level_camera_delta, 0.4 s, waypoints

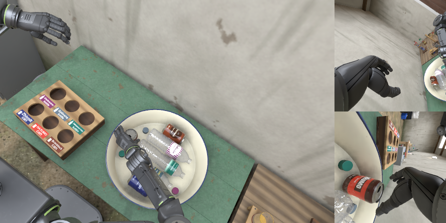R 4 972 412, 28 64 71, -93 1 36, 80, tips 13 -7 104, 18 85 106, 3 86 105, -10 86 102, -24 85 88. L -231 581 545, 61 79 12, -79 58 20, 45, tips 12 -11 104, 18 -68 105, 3 -68 105, -10 -69 102, -23 -70 91. Base. Camera 1119, 16 86 49, 98 -18 0

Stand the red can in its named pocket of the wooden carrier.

R510555524502500500499t500500500i500500500m500500500r500500500l500500500 L499500500500500500499t500500500i500499500m500500500r500500500l500500500 B500500500
